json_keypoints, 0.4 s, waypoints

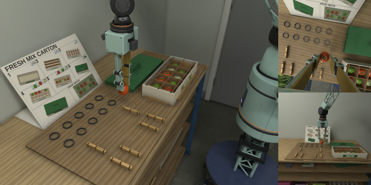R 623 485 155, 1 2 -100, 3 -100 -2, 39. Base. Camera 161 1184 695, 39 -72 -58, -88 -48 1
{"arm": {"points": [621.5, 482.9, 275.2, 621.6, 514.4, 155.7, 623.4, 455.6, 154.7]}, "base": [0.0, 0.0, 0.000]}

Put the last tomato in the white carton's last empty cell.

{"arm": {"points": [579.8, 349.7, 274.9, 567.5, 374.2, 154.9, 592.9, 326.2, 154.8]}, "base": [-0.1, 0.0, 0.000]}
